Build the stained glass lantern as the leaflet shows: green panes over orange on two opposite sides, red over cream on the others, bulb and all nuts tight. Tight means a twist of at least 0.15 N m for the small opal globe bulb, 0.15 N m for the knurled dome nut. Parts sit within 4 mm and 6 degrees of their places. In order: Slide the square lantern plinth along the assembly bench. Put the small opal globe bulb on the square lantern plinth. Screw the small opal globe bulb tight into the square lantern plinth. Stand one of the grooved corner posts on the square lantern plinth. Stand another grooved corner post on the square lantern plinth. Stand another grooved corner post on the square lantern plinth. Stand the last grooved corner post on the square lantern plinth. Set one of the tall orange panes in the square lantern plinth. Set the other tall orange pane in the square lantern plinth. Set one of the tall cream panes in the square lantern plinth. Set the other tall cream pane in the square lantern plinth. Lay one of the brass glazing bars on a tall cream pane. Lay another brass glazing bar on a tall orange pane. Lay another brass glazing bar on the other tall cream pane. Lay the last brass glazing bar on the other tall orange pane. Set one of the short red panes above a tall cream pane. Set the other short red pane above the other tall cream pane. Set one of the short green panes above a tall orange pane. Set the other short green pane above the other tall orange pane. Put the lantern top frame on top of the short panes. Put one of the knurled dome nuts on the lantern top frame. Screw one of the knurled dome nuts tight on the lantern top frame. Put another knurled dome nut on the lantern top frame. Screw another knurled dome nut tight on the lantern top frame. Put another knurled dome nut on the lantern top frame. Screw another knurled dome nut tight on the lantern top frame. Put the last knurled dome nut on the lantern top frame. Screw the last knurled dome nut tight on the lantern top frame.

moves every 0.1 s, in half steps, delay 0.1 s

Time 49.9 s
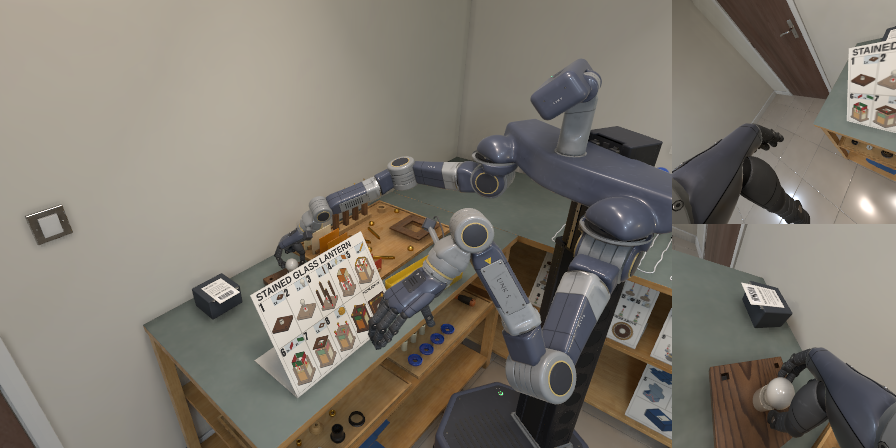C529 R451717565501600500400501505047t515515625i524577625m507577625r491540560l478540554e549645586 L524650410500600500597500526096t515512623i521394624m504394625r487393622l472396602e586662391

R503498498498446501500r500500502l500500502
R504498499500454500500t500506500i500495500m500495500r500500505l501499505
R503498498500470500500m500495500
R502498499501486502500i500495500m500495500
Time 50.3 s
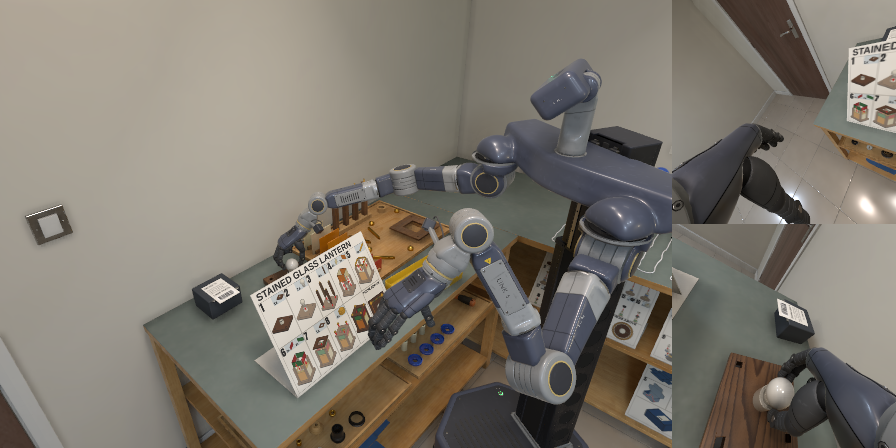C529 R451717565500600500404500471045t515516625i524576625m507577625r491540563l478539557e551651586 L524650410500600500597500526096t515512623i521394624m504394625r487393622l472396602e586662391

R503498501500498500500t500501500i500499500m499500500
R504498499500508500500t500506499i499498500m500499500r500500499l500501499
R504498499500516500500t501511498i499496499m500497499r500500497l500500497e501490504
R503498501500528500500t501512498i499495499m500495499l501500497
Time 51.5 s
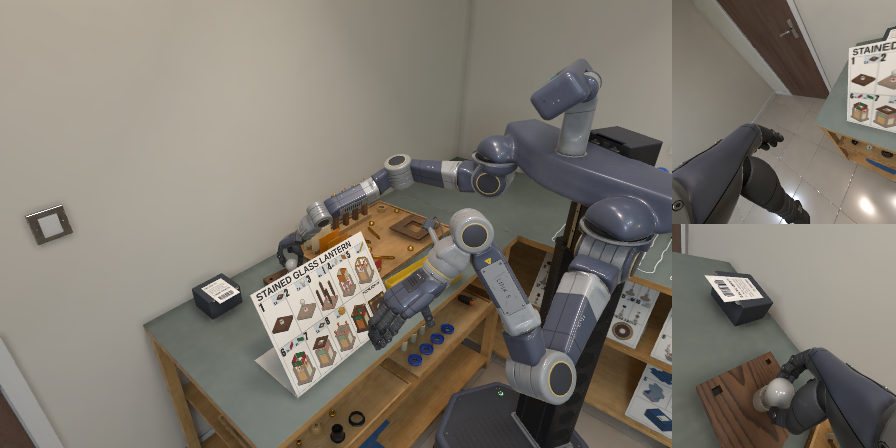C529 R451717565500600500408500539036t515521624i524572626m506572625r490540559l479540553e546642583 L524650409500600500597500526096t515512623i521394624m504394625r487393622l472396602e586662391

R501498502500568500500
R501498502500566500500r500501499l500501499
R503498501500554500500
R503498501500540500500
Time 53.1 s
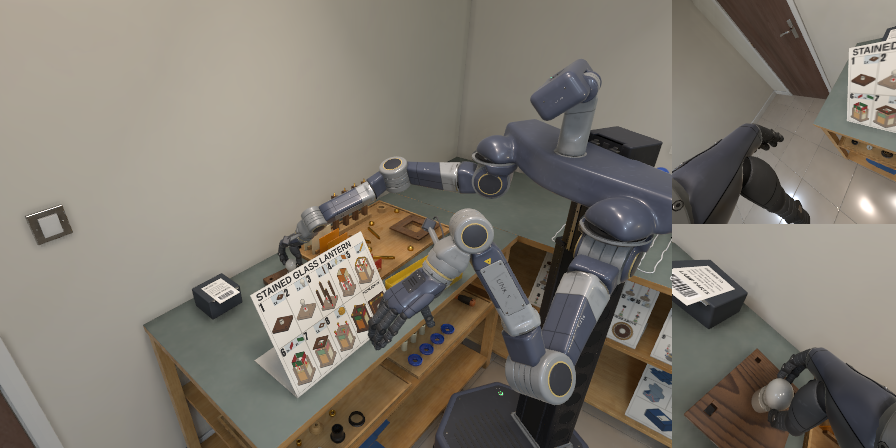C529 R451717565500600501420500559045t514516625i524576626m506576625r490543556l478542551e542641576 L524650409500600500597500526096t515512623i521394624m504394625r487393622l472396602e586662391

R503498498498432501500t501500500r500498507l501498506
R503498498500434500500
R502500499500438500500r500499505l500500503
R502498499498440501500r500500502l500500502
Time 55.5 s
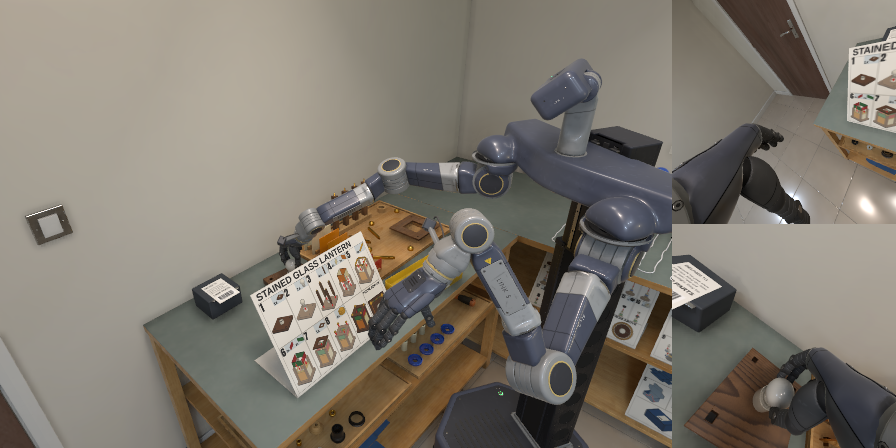C529 R451717565500600500432500574036t514521624i524572625m506572624r490541557l479540552e540641573 L524650409500600500597500526096t515512623i521394624m504394625r487393622l472396602e586662391

R503498501500534500500r500501499l500501499
R503498501500520500500
R503498501500510500500
hold
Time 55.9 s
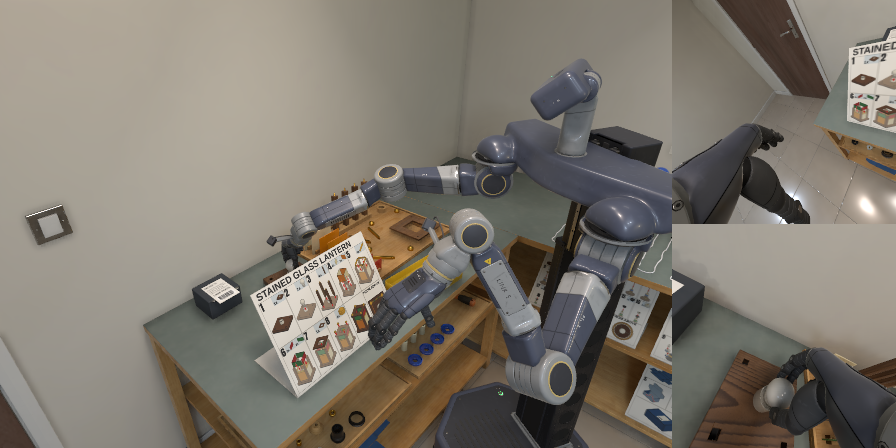C529 R451717565500600500455500589036t514521624i524572625m506572624r490542556l478542551e536642563 L524650409500600500597500526096t515512623i521394624m504394625r487393622l472396602e586662391

hold
R502498503500496500500t503508499i499497500m500498500
R501498502500490500500t501502500i500499500m500499500
R501498502500480500500t500499500i500501500m500501500
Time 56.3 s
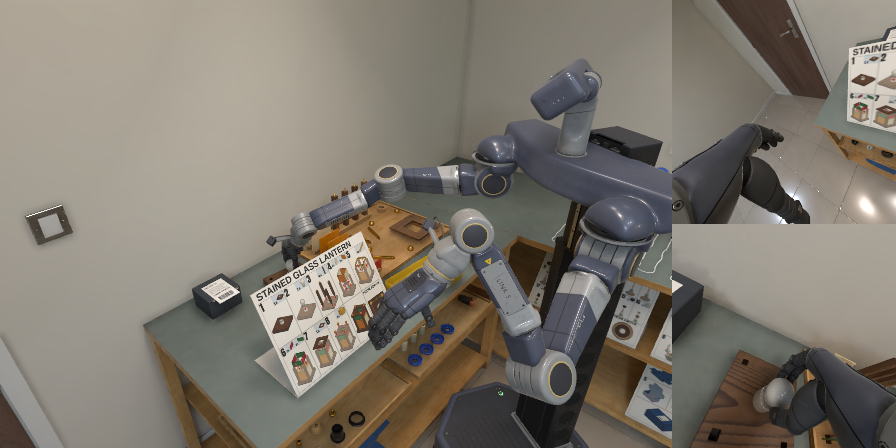C529 R451717565500600500454500589037t514520625i524572626m506572625r490542556l478542551e536643563 L524650409500600500597500526096t515512623i521394624m504394625r487393622l472396602e586662391

R503498501499468498500t499498500i500502500m500503500
R503498501499448498500t499497500i500504500m500504500e522486553
R503498501500432500500t499497500i500504500m500504500
R506500501498428501500m500502500
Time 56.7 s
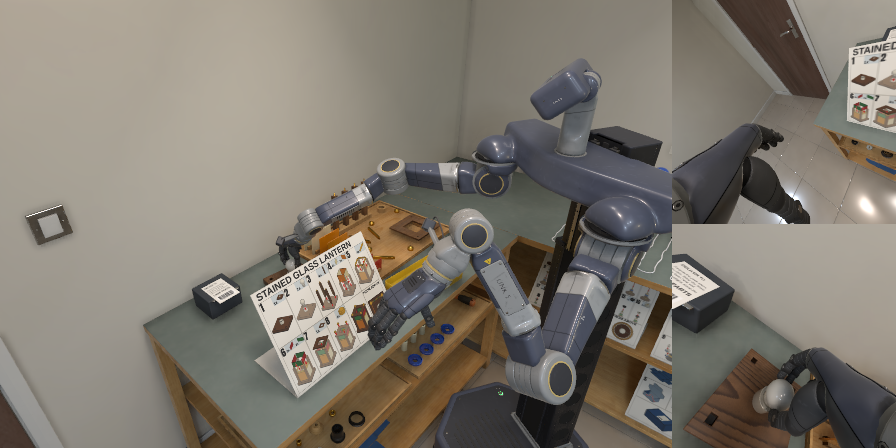C529 R450717565500600501429500570044t514516625i524575626m506575625r490542556l478542551e539641571 L524650409500600500597500526096t515512623i521394624m504394625r487393622l472396602e586662391

R504500499497430499500t500498500
R503500498497434499500t501500500i500501500m500501500r500498503l500499501e526508538
R503498498498436501500r500498506l501498505
R502498499499438503500r500499505l500498504
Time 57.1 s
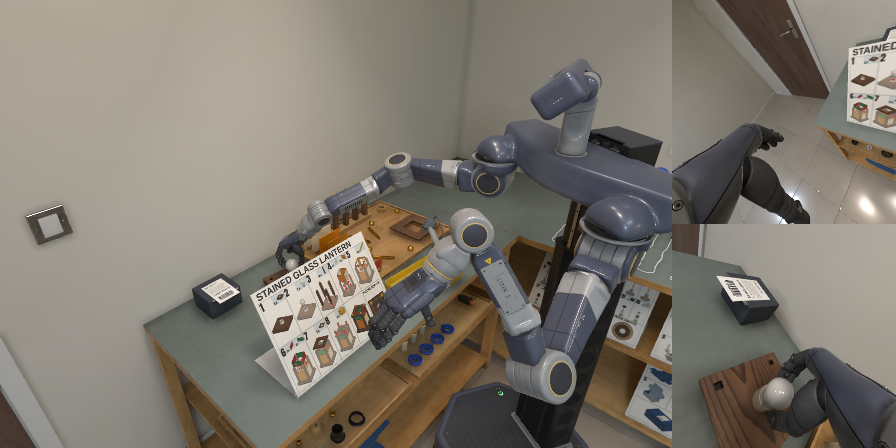C529 R451717565501600500403501526047t514515625i524577626m506577625r490541558l478541551e546641584 L524650410500600500597500526096t515512623i521394624m504394625r487393622l472396602e586662391

R502498499498440501500m500501501r500500503l501498504
R503498501500444500500r500500502l500499505
R504498499500446500500t501503500i500497500m500498501r500500505
R504500499500460500500t501506500i500495500m500495500r500500504
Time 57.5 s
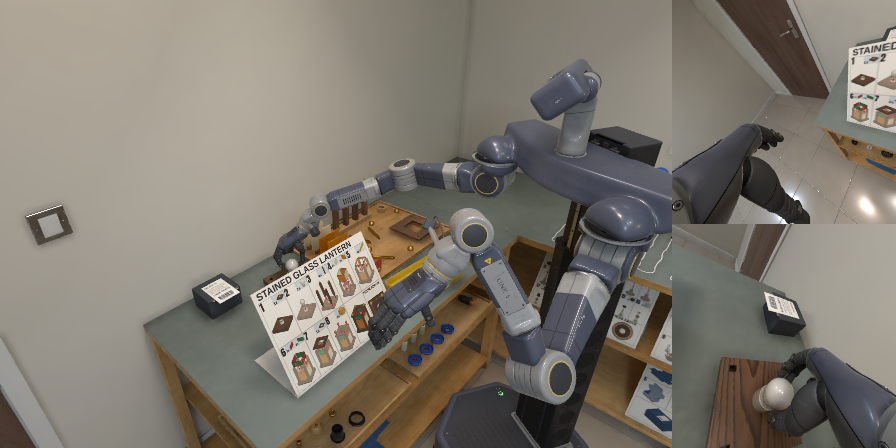C529 R451717565500600500402500482047t514515625i524578625m506578626r490540563l479539558e551647587 L524650410500600500597500526096t515512623i521394624m504394625r487393622l472396602e586662391

R503498498501476502500i500495500m500494500
Rt500505500i500495500m500495500
R502498499500502500500t500503499i499498499m500499499
R502498499500514500500t500508498i499496499m500497498r500500498l501501498e497488499
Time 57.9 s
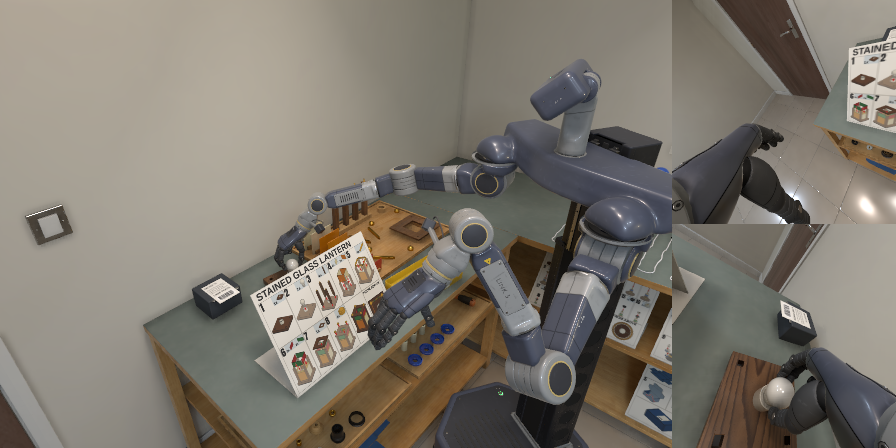C529 R451717565500600500406500467038t515520625i524573626m506573626r490540566l478539560e551651586 L524650410500600500597500526096t515512623i521394624m504394625r487393622l472396602e586662391

R504498499500524500500t501512497i499495499m500496498r500500497
R503496501500538500500l501501497
R503496501500552500500i499494499m500495499r500500497
R502496499501556502500r500500497l500500498e482460491
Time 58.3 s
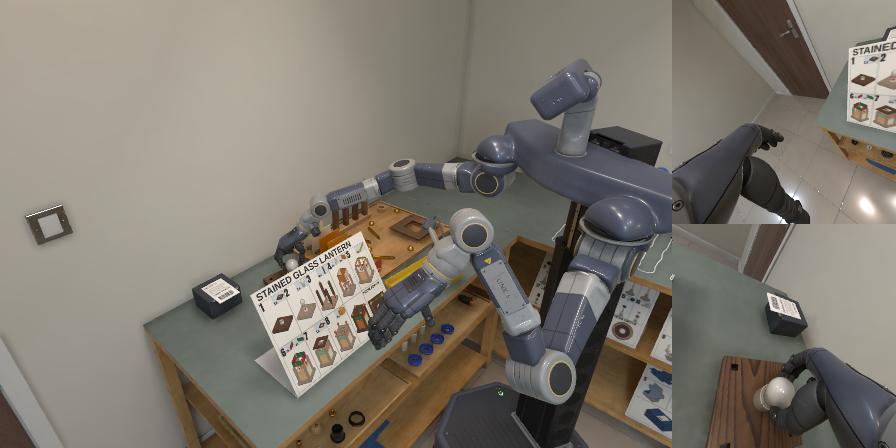C529 R451717565500600500401500490037t515521624i524573625m506573625r490540563l479540557e551647587 L524650410500600500597500526096t515512623i521394624m504394625r487393622l472396602e586662391

R502496499500554500500r500500497l500500498
R502496499500554500500
R502496499500554500500r500500497l500501498
R503496501500554500500
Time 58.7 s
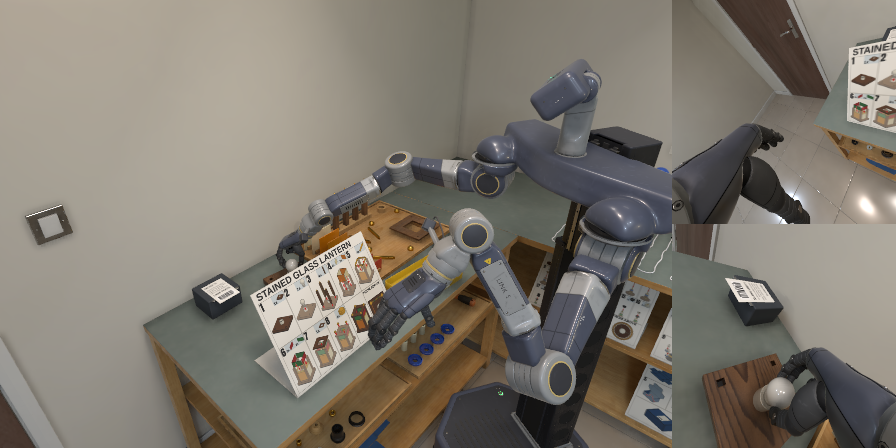C529 R451717565500600500405500530037t515520624i524572625m506572625r490540560l479540555e547640585 L524650409500600500597500526096t515512623i521394624m504394625r487393622l472396602e586662390

R503496501500558500500e468494454
R501496502500562500500t502512498r500501498l500501498
R501496502500566500500
R503496501500560500500
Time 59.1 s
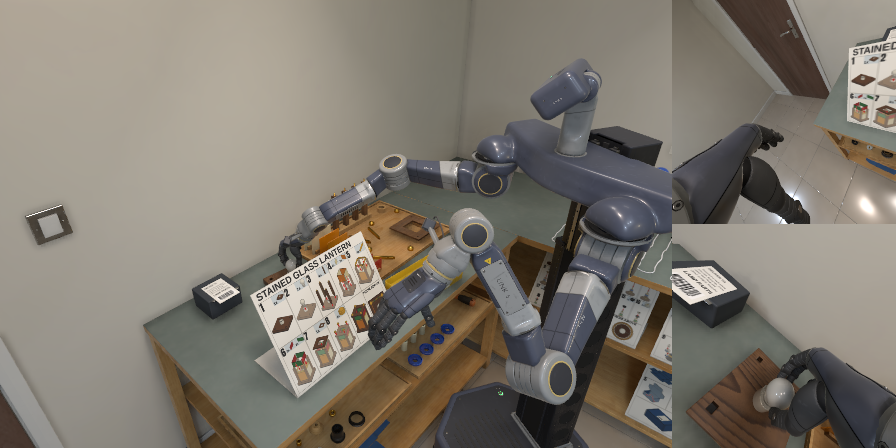C529 R451717565500600500427500569037t515520624i524572625m506572625r490541557l478541552e541639576 L524650409500600500597500526096t515512623i521394624m504394625r487393622l472396602e586662391

R503498501500548500500r499501499l500500499
R503498501500532500500
R503496501500518500500
R503496501500508500500r500502499
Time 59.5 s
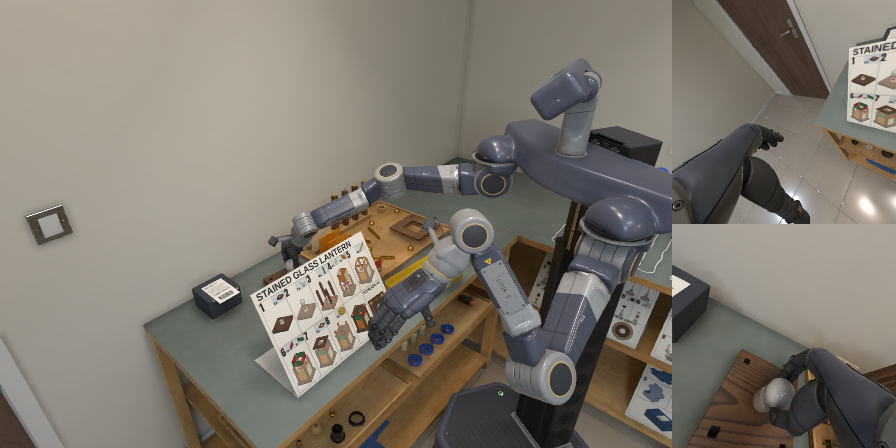C529 R451717565500600500452500588037t514520624i524572625m506572625r490542556l478542551e537642565 L524650409500600500597500526096t515512623i521394624m504394625r487393622l472396602e586662391

hold
hold
R501496502500496500500t501508499i500497499m500498499r500499500
R501496502500492500500t500501500i500499500m500499500r500499500
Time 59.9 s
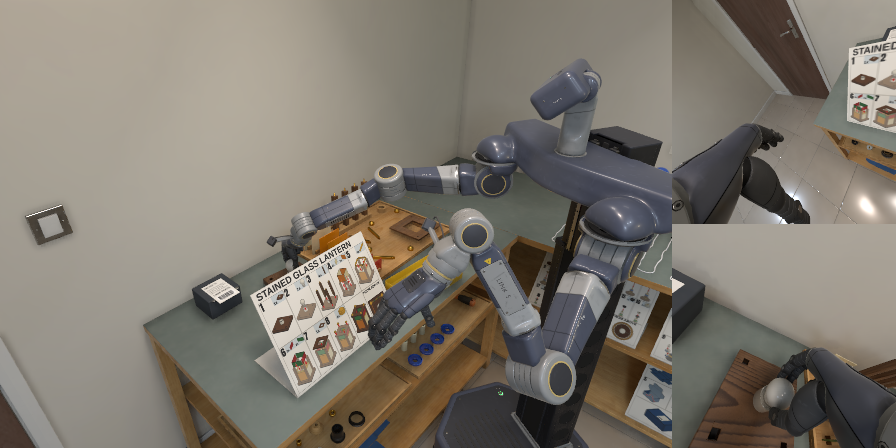C529 R451717565500600500454500589037t514520624i524572625m506572625r490543556l478542551e536642563 L524650409500600500597500526096t515512623i521394624m504394625r487393622l472396602e586662391

R503496501500480500500t500499500i500501500m500501500e506490520
R503498501500464500500t500498500i500503500m500503500
R503500501499438498500t500497500i500504500m500504500
R503500501497416499500i500504500m500504500e538494576
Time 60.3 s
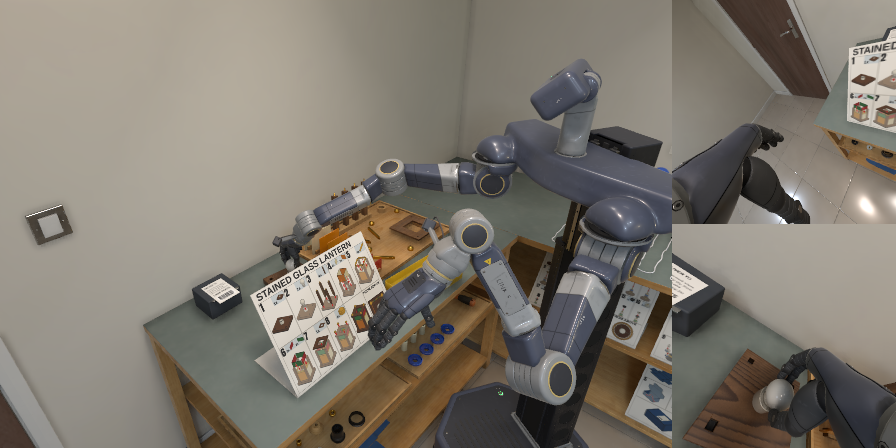C529 R451717565500600501436500577041t514517624i524574625m506573625r490542556l478542551e538640569 L524650409500600500597500526096t515512623i521394624m504394625r487393622l472396602e586662391

R504498499498412501500t500499500m500503500r500499502l500499501
R504498499498416501500i500502500m500502500r500497503l500499504
R503500498498426501500r500499506l500499503e529518536
R502498496498434501500t501500500r500499504l501499505
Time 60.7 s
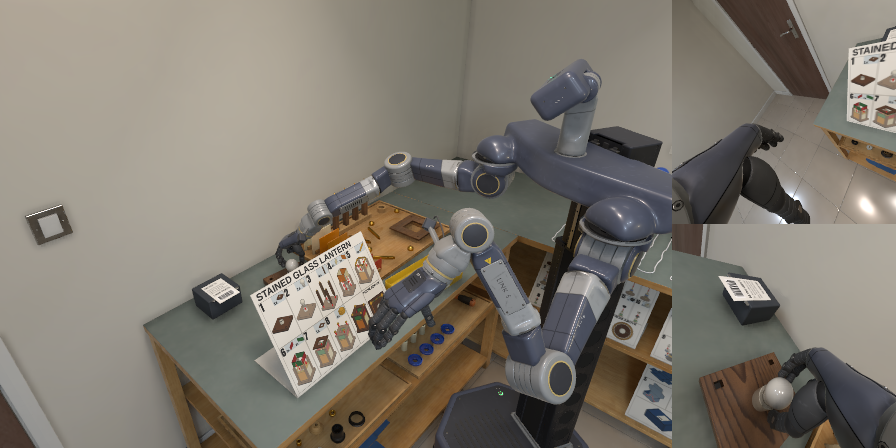C529 R451717565501600500405501530046t514516624i524577625m506577625r490541558l478541552e546640584 L525650410500600500597500526096t515512623i521394624m504394625r487393622l472396602e586662391

R502498496498438501500r500500503l501500503
R503498501498442501500r500500502l500500503
R503498501500452500500t500505500i500496500m500495500r500500504l501499503
R503500498501470502500r500500504
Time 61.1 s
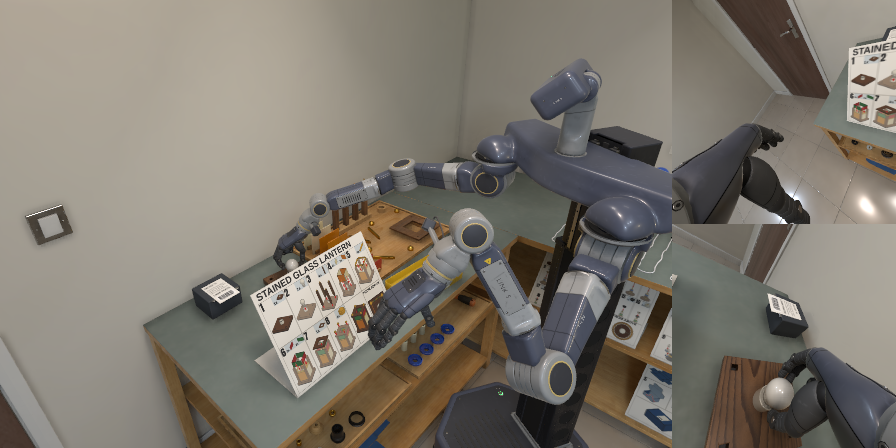C529 R451717565500600500402500479047t515516624i524577625m506577625r490540563l478540557e550647587 L524650410500600500597500526096t515512623i521394624m504394625r487393622l472396602e586662391

R503500498501486502500t500505500i500496500
R504498499500498500500t500504500i500496500m500497500
R504498499500508500500i500499500m500499500
R503498501500518500500t500507499i500497500m500497499r500500498l500501498
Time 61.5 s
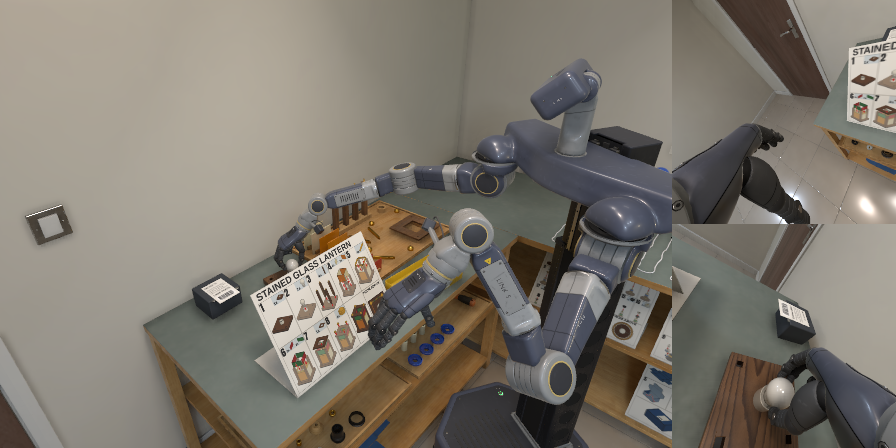C529 R451717565500600500404500471038t515520625i524574625m506573625r490540566l479539559e550650586 L524650409500600500597500526096t515512623i521394624m504394625r487393622l472396602e586662391

R503498501500532500500t501511498i499495499m500495498r500500497l500500497e495472503
R502498499500546500500t502510498
R503498498500556500500t502511498i499493499m500494499r500500497l501500497
R503496498500560500500r500500497
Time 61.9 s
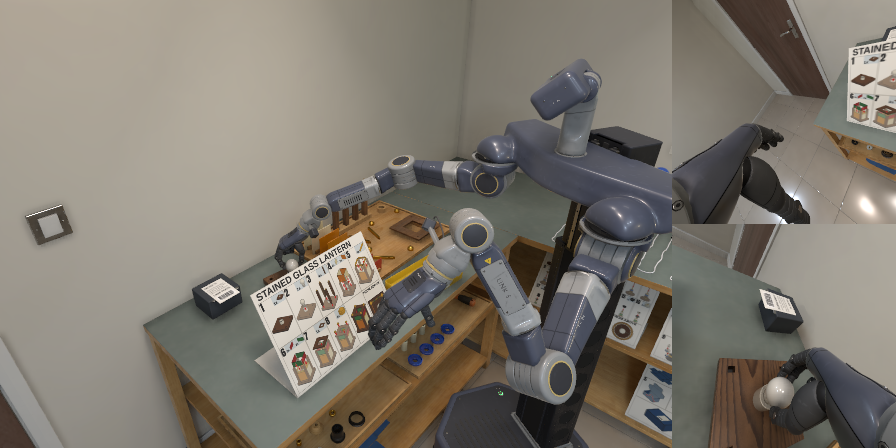C529 R451717565500600500400500498036t514521624i524573625m506572624r490540563l479539557e550644587 L524650410500600500597500526096t515512623i521394624m504394625r487393622l472396602e586662391

R502496499500562500500t502509498i499494499m500495499l501501498
R502498499500564500500t502510498r500500497l500500498
R502498499500566500500t502510498l500500498e463490450
R502498499500572500500t503511498r500501497l500500498
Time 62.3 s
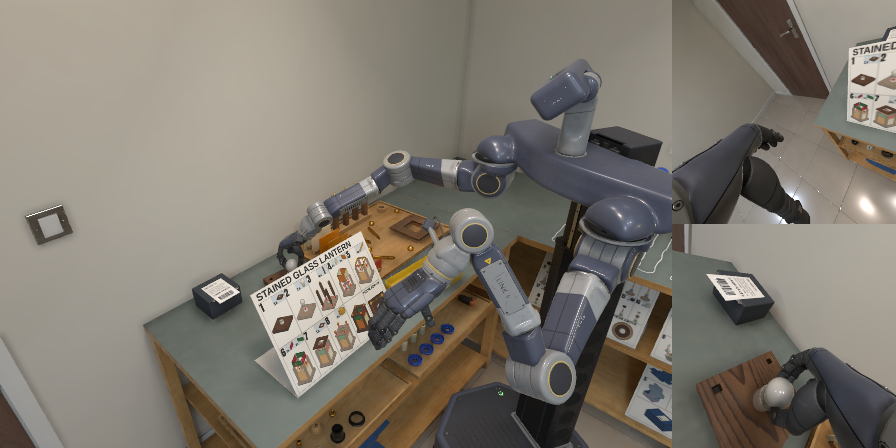C529 R451717565500600500410500544036t514521624i524573625m507571625r490540560l479540554e545639582 L524650410500600500597500526096t515512623i521394624m504394625r487393622l472396602e586662391

R502496499500576500500t503512498l500501498
R502496499500566500500
R502498499500550500500r499501499l500501499
R502498499500532500500l500501499
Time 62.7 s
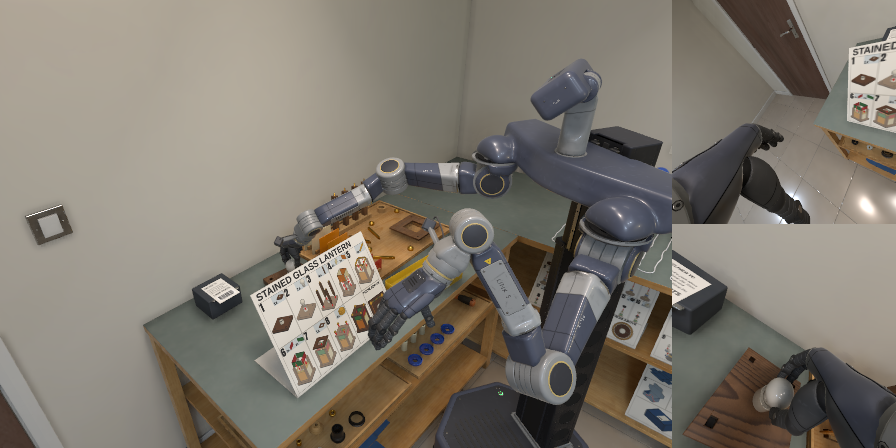C529 R451717565500600500442500582036t514520624i523572625m507571625r490541557l479541552e538640570 L524650409500600500597500526096t515512623i521394624m504394625r487393622l472396602e586662391

R503496501500518500500
Rr500501499
hold
hold
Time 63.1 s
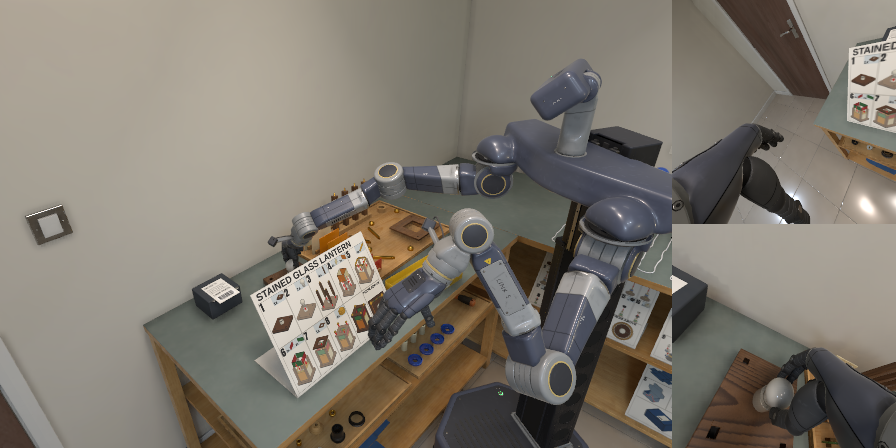C529 R451717565500600500452500588036t514520624i523572625m507571625r490542556l478541551e536641564 L524650409500600500597500526096t515512623i521394624m504394625r487393622l472396602e586662391

R500498500500498500500t502506499i500497499m500498499
R500498500500492500500t499500500i500499500m500499500
R500496500498478501500t500499500i500502500m500502500e509488523
R500498500498462501500t500498500i500503500m500503500
R503500501499438498500t500497500i500505500m500504500
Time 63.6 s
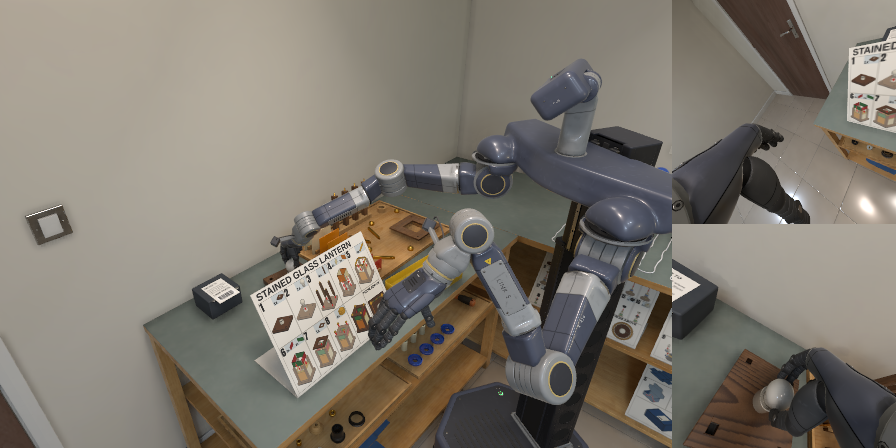C529 R451717565500600501445500584039t514518624i524573625m506571625r490542556l478541551e537640566 L524650409500600500597500526096t515512623i521394624m504394625r487393622l472396602e586662391

R503498501499420498500i500503500m500503500
R504498499498418501500t500498500e536496563
R504498499498424501500m500502500r500499502l500499501
R502498499498430501500t501500500i500501500m500502500r500498506l500498505
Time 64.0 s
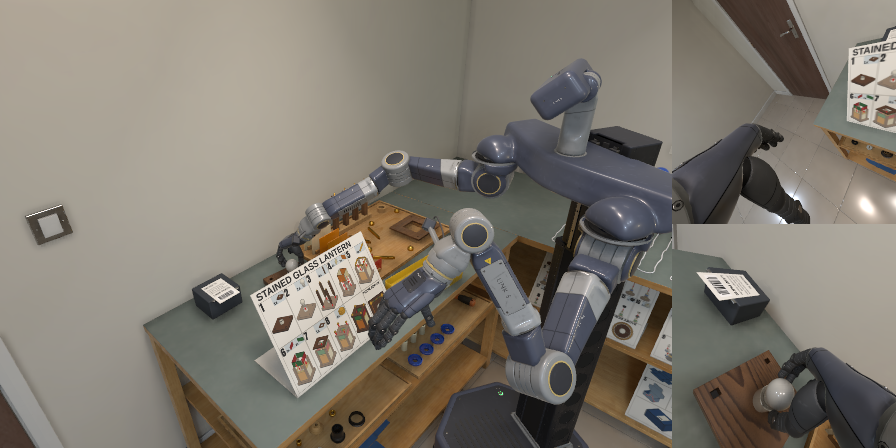C529 R451717565501600501407500537046t514515624i524577625m506576625r490542556l478541551e544638580 L525650410500600500597500526096t515512623i521394624m504394625r487393622l472396602e586662391

R503498498498436501500l500499504
R503498501498440501500l500499503
R503498501498442501500t501502500r500500505l501499505
R503498501500454500500t501506500i500496500m500496500
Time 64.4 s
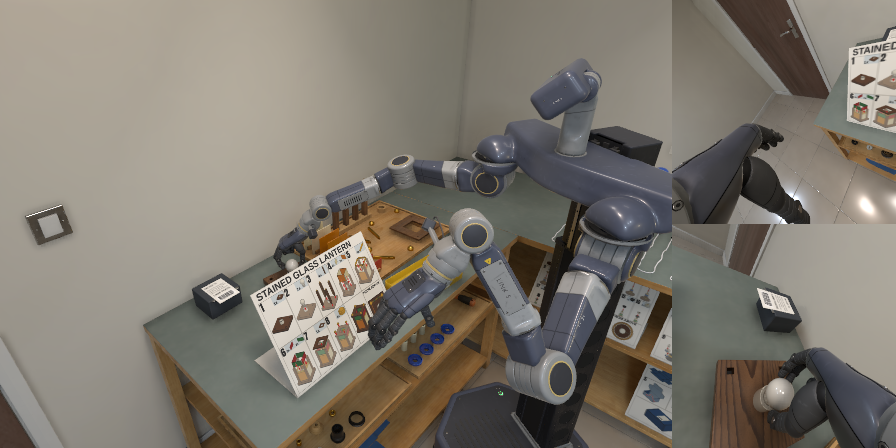C529 R451717565500600500400500490047t514515624i524578625m507577625r490540562l478540555e550644587 L524650409500600500597500526096t515512623i521394624m504394625r487393622l472396602e586662391

R503498498500470500500
Rt500505500i500496500m500496500
R503498498501500502500t500499500i500496500m500496500
R502498499501512502500t500502499i500499500m500499500
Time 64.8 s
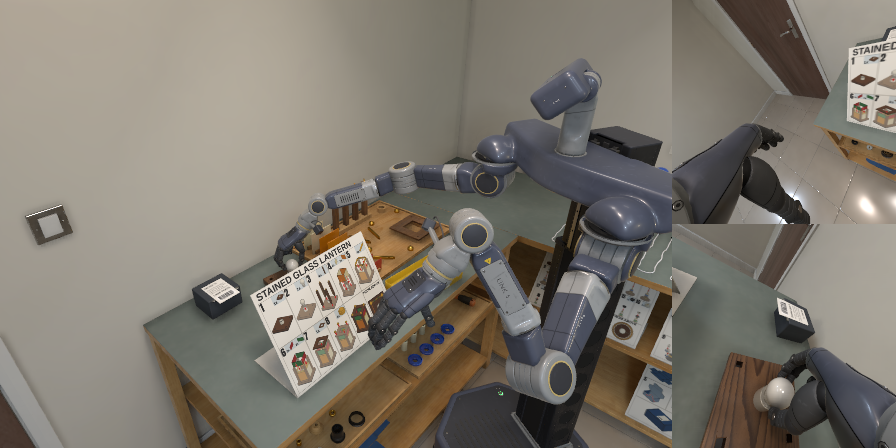C529 R451717565500600500404500472039t515519625i524574625m506573625r490540566l479539559e550649586 L524650410500600500597500526096t515512623i521394624m504394625r487393622l472396602e586662391

R503498501500524500500t501507499i500498500m500498500r500500498l500501499e494480502
R503498501500536500500t501513498i500497500m500497499r500500497l501500497
R503498501500550500500i499496499l501500497
R502498499500556500500t501512498i499494499m500494498r500500497l501500497
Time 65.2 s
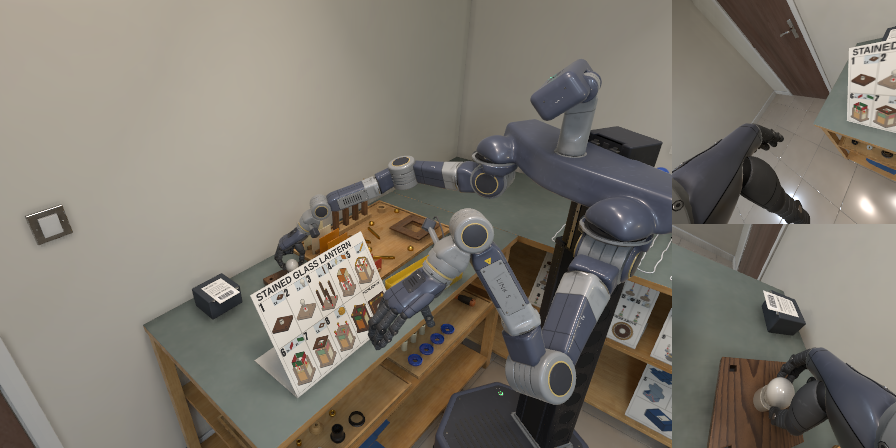C529 R451718565500600500401500489038t515520624i524573625m507573625r490540564l479539558e550645587 L524650409500600500597500526096t515512623i521394624m504394625r487393622l472396602e586662390

R502498499500558500500r500500497l501500497
R502498499500560500500t502512498e472474466
R502498499500560500500r500500497l500500498
R500498500500562500500l500500498
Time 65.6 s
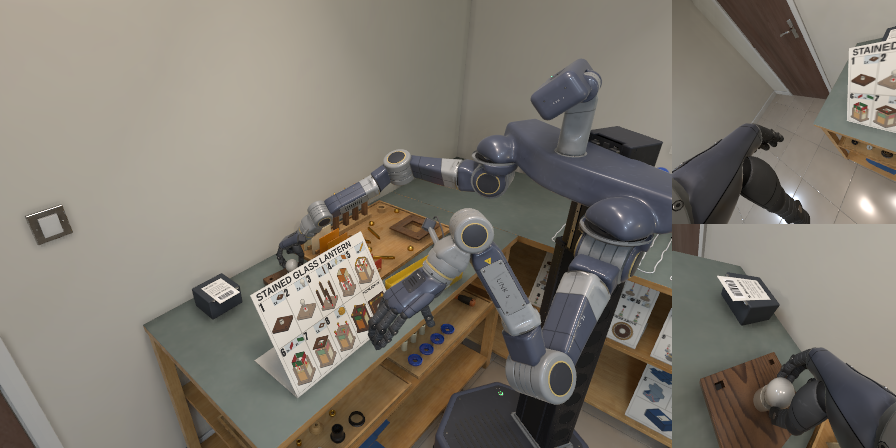C529 R451718565500600500405500531037t514521624i524573625m507573625r490540561l480539555e546638583 L524650409500600500597500526096t515512623i521394624m504394625r487393622l472396602e586662391

R500498500500568500500
R503498501500570500500t503512498r500501498l500501498e466508433
R503498501500560500500
R503498501500544500500
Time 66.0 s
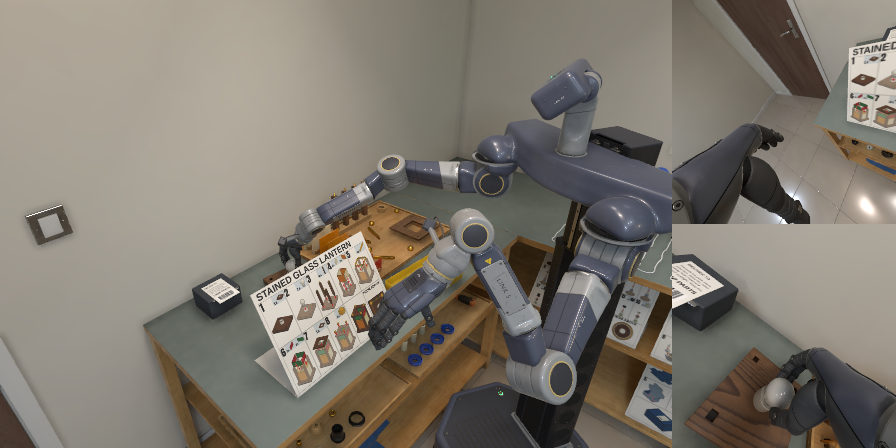C529 R451718565500600500435500576037t514520624i524572625m507572625r490540558l479540552e539638572 L524650409500600500597500526096t515512623i521394624m504394625r487393622l472396602e586662391

R503498501500528500500t503513498i499496499r500501499l500501499
R503498501500514500500
hold
Rr499501499l500501500
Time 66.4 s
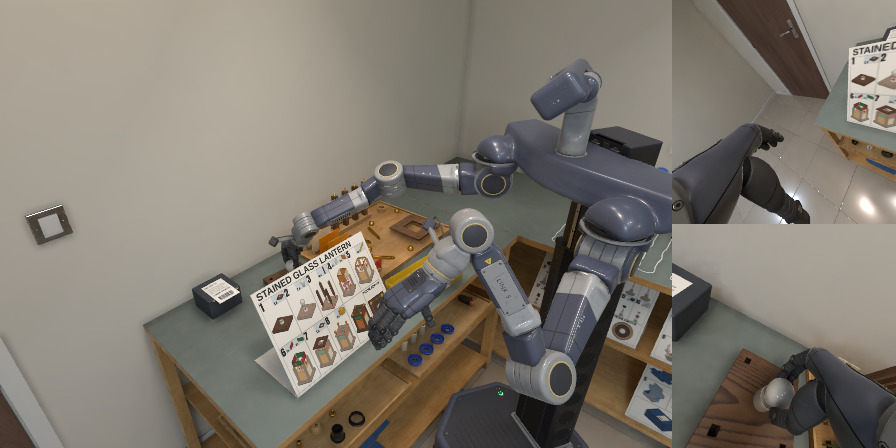C529 R451718565500600500450500587037t514520624i524572625m507572625r490541557l478541551e536640565 L524650409500600500597500526096t515512623i521394624m504394625r487393622l472396602e586662391

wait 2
R501498502500496500500t502507499i500497500m500497500
R501498502500490500500t500501500i500499500m500499500
R501498502500478500500t500499500i500501500m500501500r501500500
R501498502498464501500t500498500i500503500m500503500
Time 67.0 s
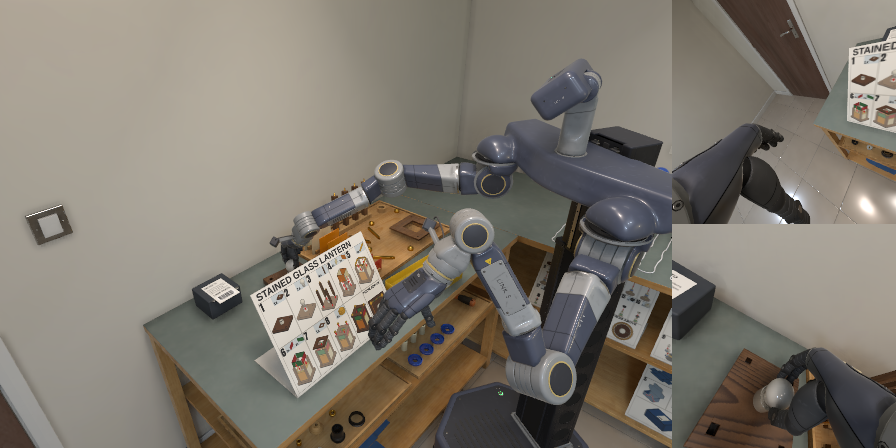C529 R451718565500600500447500585038t515519625i524572625m507572625r490542556l478542551e537640565 L525650409500600500597500526096t515512623i521394624m504394625r487393622l472396602e586662391

R503498501498446501500t500497500i500505500m500505500e522486553
R503498501500432500500
R504500499500430500500i500502500
R504500499498436501500r499500503l500499501
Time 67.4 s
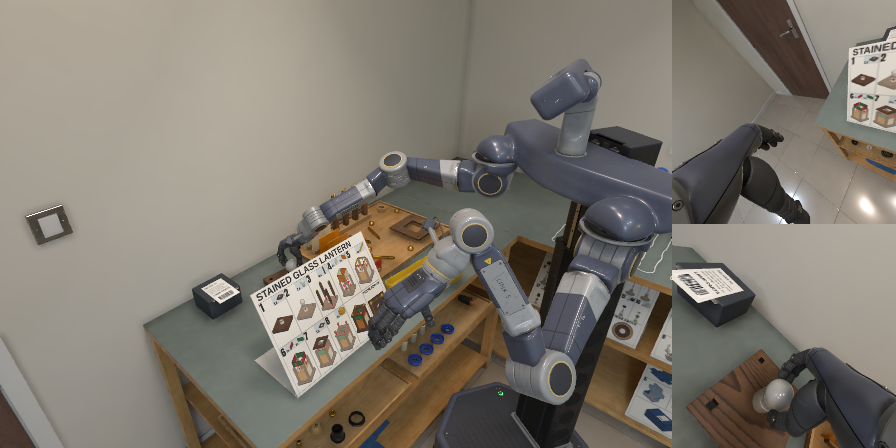C529 R451717565500600501415500553046t515516625i524577625m507577625r491542556l478542551e541637577 L524650410500600500597500526096t515512623i521394624m504394625r487393622l472396602e586662391

R503498498497440499500r499499504l500498505e526508533
R503498498499442498500i500501500r500497505l500499504
R502498499500442500500m500501500r500499505l501499506
R503498501498442501500r500500504l501499504
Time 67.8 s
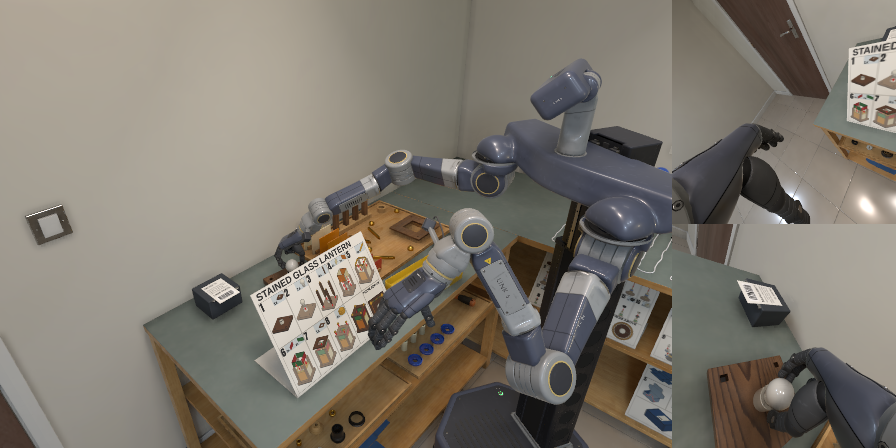C529 R451718565501600500401501510047t515515625i524577625m507577625r490540561l478540555e547639585 L524650409500600500597500526096t515512623i521394624m504394625r487393622l472396602e586662391

R503498501498444501500r500501503
R503498501501448502500t500503500i500498500m500498500r500500503l500500502
R503498498501462502500t500506500i500495500m500495500l500500501
R503498498500478500500
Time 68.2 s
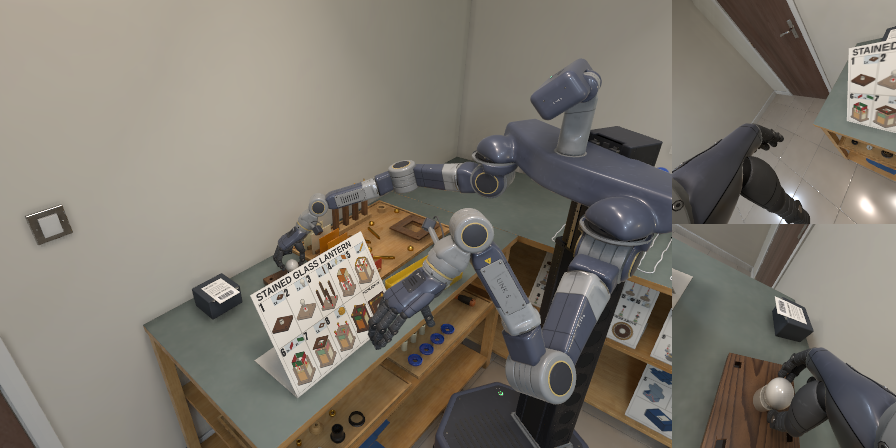C529 R451717565500600500404500471045t515517625i524577625m507577625r490540566l479539559e550648586 L524650410500600500597500526096t515512623i521394624m504394625r487393622l472396602e586662391

R503498498500492500500t500505500i500495500m500495500
R504498499500502500500t500502499i500499500m499500500
R503498501500512500500t500507498i500498499m500499499r500500498l500500499
R503498501500522500500t501511498i499496499m500497499r500500497l501500497e498482504
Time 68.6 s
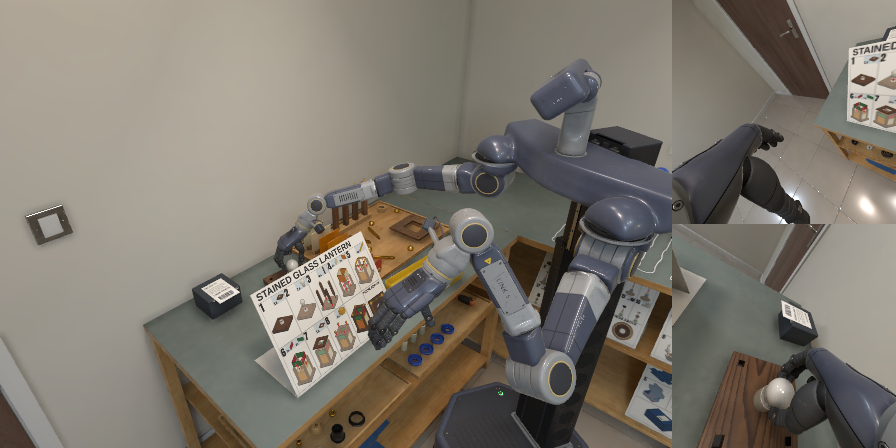C529 R451717565500600500406500466038t515520625i524573625m506573625r490540566l479539560e550649585 L524650410500600500597500526096t515512623i521394624m504394625r487393622l472396602e586662391

R502498499501536502500i499495499m500496499
R502496499501550502500t502511498i499494499m500495499r500500497l501501497
R502496499500558500500r500500497
R502498499500558500500r500500497l500500498
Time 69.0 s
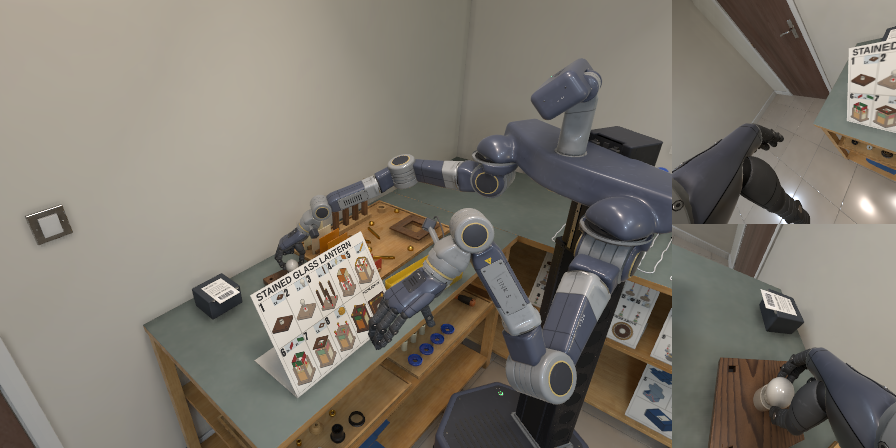C529 R451718565500600500400500497036t514522624i524573625m506572625r490540562l479540556e550644587 L525650410500600500597500526096t515512623i521394624m504394625r487393622l472396602e586662391

R502498499500556500500t502509498m500497499r500500497l500500498e472466470
R502498499500556500500t502511498m500496499l500500498
R502498499500560500500r500501497l500501498
R502496499500562500500l500501498
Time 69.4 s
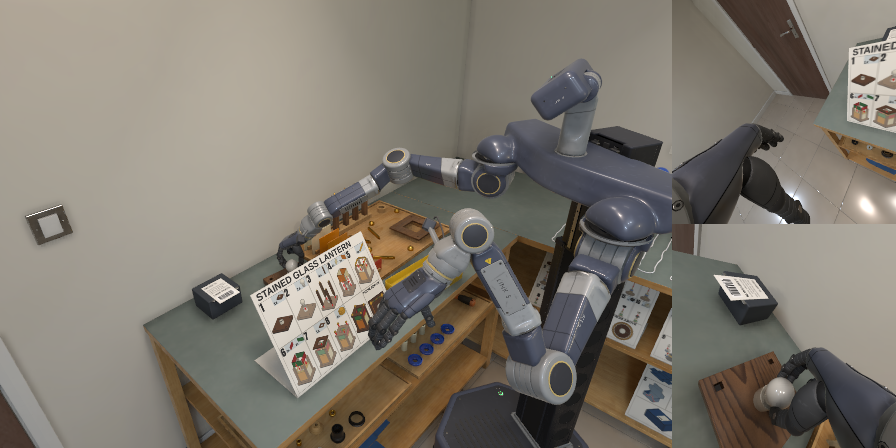C529 R451718565500600500408500539036t514521624i524573625m506572625r490540559l479540554e545636582 L524650409500600500597500526096t515512623i521394624m504394625r487393622l472396602e586662391

R500496500500566500500t503511498l500501498
R500498500500570500500t503512498r499501498
R502498499500562500500e470512428
R502498499500548500500
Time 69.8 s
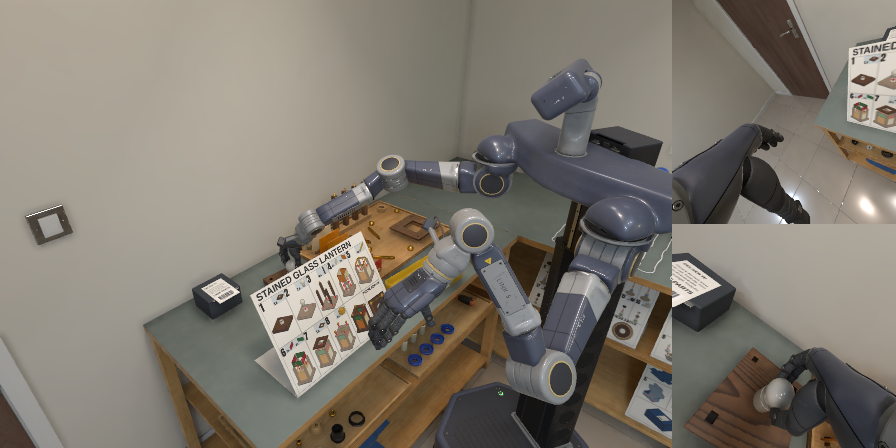C529 R451718565500600500437500578036t514520624i523572625m506571625r490541557l478541551e539638571 L525650409500600500597500526096t515512623i521394624m504394625r487393622l472396602e586662391

R503496501500534500500m500498499r500502499l500501499
R503496501500520500500
R501498502500510500500
hold
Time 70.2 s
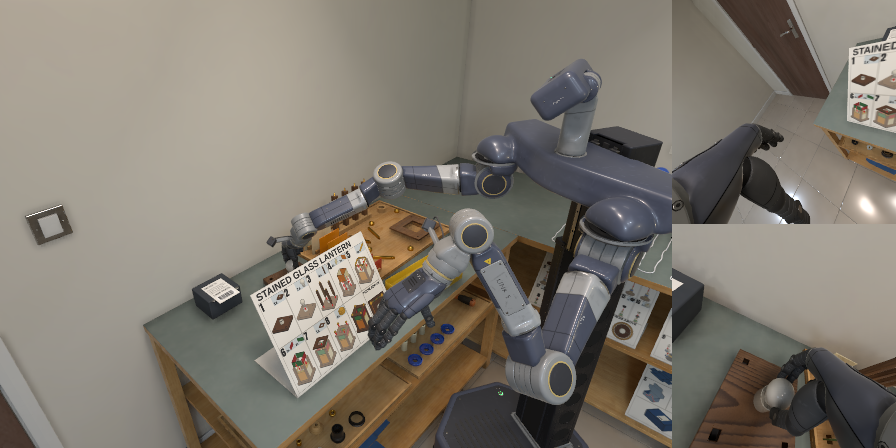C529 R451718565500600500455500590036t513520624i523572625m506571625r490543556l478542550e535640562 L524650409500600500597500526096t515512623i521394624m504394625r487393622l472396602e586662391

Rt505512498m499497499
hold
R503498501
hold
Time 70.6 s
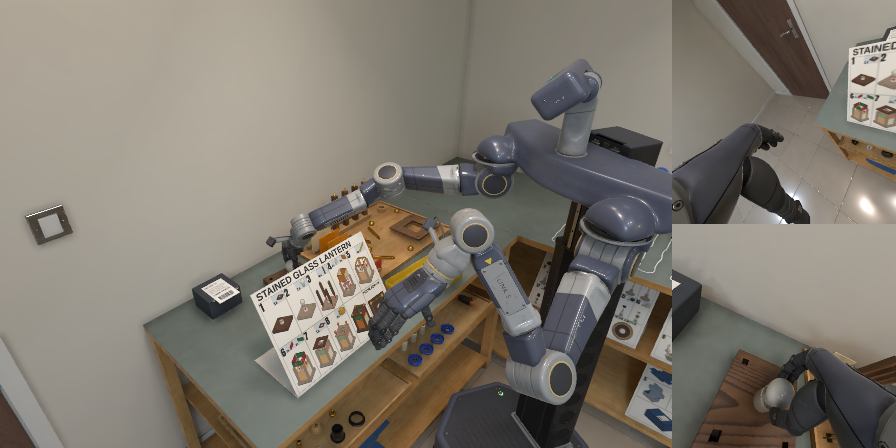C529 R451718565500600500456500590036t514520624i523572625m505571624r490543555l478542550e535640561 L525650409500600500597500526096t515512623i521394624m504394625r487393622l472396602e586662391

hold
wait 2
R501498502500498500500t502506499i500498500m500499500
R501498502500492500500t499500500i500499500m500499500
R501498502497482499500t500499500i500502500m500502500
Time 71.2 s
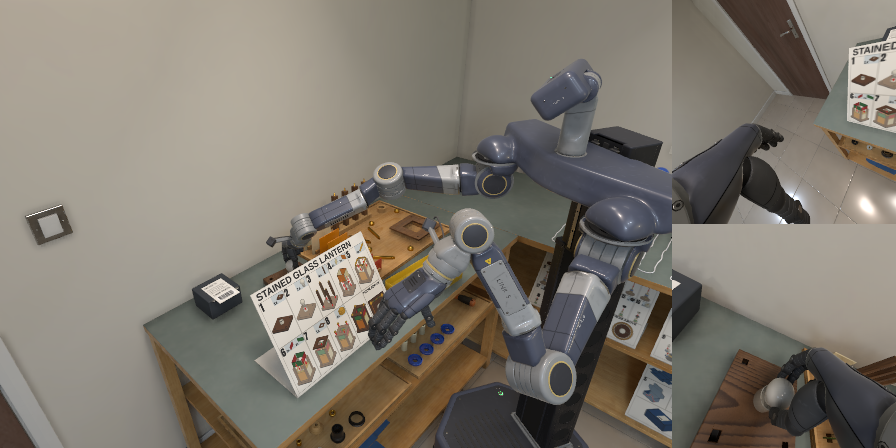C529 R451718565500600501456499590036t514520624i523572625m505571624r490543555l478542550e535640561 L524650409500600500597500526096t515512623i521394624m504394625r487393622l472396602e586662391

R503498501497470499500t500498500i500503500m500503500
R503498501500452500500t500498500i500504500m500504500
R503498501500436500500t500498500i500502500e528486561
R506500501500432500500t500498500
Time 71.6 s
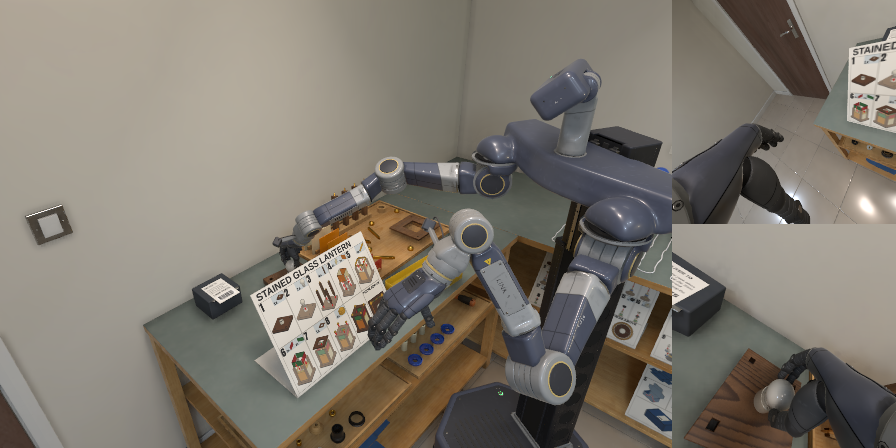C529 R450718565500600500436500577042t514517624i523575625m505574625r490543555l478542550e538638570 L524650409500600500597500526096t515512623i521394624m504394625r487393622l472396602e586662391

R504498499500434500500
R503498498497438499500i500501500m500502500r500498504l500498503e526506541
R502498499497442499500t501500500l500499503
R503498501498442501500i500502500m501502500r500498507l501498505
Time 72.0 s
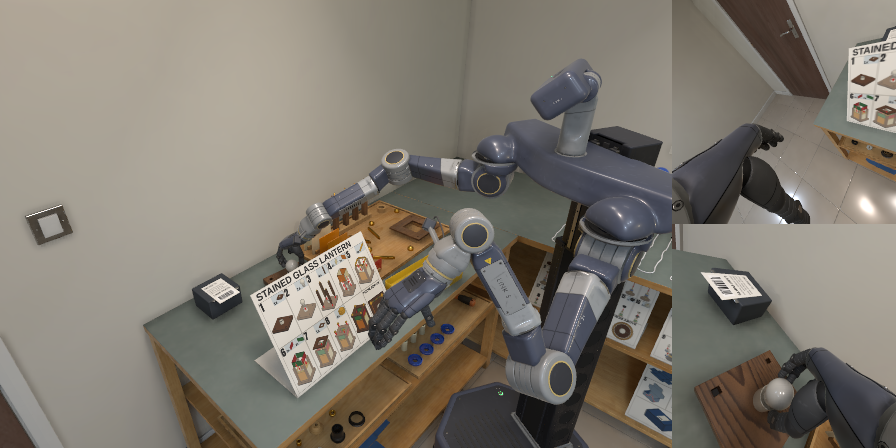C529 R451718565501600501409500541045t514515624i523576625m505575625r490543556l478542550e544637581 L525650410500600500597500526096t515512623i521394624m504394625r487393622l472396602e586662391

R504498499498442501500r500500504l501499503
R503498501500442500500r500500503l501498503
R502498499501444502500t500505500i500497500m500497500r500499504l500499504
R503500498501458502500i500496500m500496500
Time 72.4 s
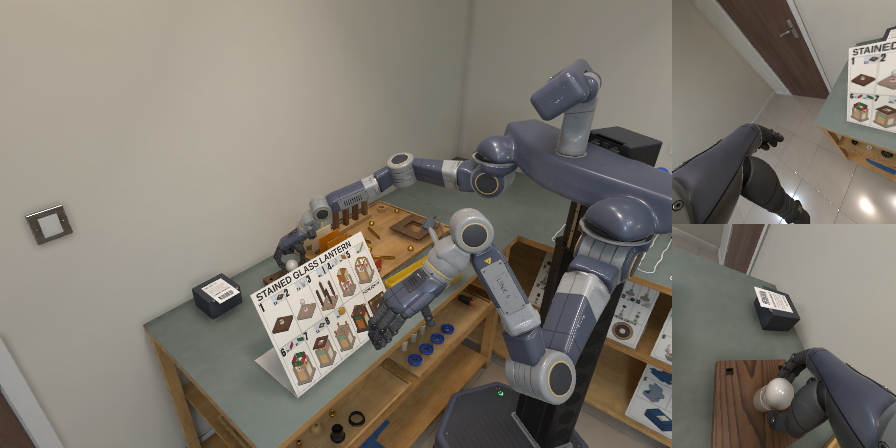C529 R451718565501600500400501493047t515515624i523578625m506578625r490541562l479539556e549643587 L524650410500600500597500526096t515512623i521394624m504394625r487393622l472396602e586662391

R504500499500478500500t500505500i500496500
Rt500499500i500496500m500496501
R502496499500504500500t500499500i500499501m500499501e495492496
R502498499501516502500t500504499i500499500m500499500e494482499
